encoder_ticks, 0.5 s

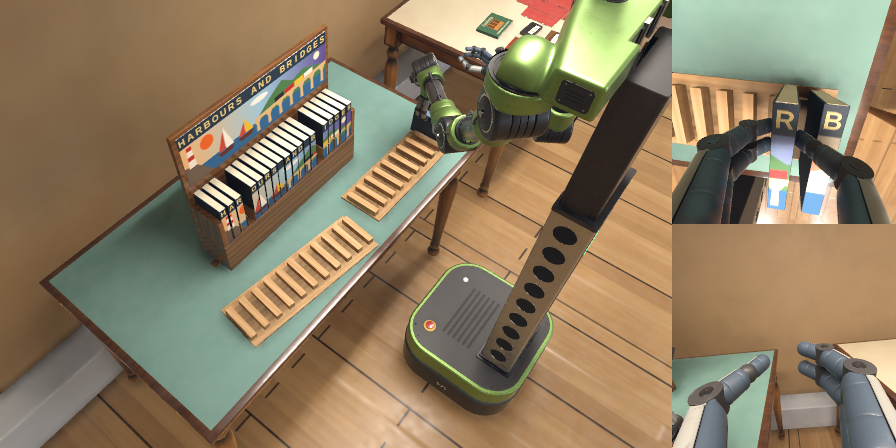R joints 56 -4 90 90 -96 -5, 500 -441 235, 100 0 0, 0 -100 -1, 29, tips 0 -24 146, 12 23 147, -12 22 147. L joints -43 33 56 28 -66 127, 505 -229 115, 0 8 -100, -1 -100 -8, 18, tips 0 18 145, 12 -18 146, -12 -18 147. Torso joints 717. Base. Camera -188 1138 1480, 37 -46 -80, -78 -63 0
2687,1998,3067,3070,957,1993,29,0,-24,146,12,23,147,-12,22,147,1559,2424,2689,2364,1295,3488,18,0,18,145,12,-18,146,-12,-18,147,717,0,0,2048

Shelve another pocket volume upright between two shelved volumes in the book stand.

2687,1997,3068,3070,957,1993,29,0,-24,146,12,23,147,-12,23,147,1536,2267,3078,2207,1221,3514,3,0,-3,135,12,-1,140,-12,2,139,717,0,0,2048
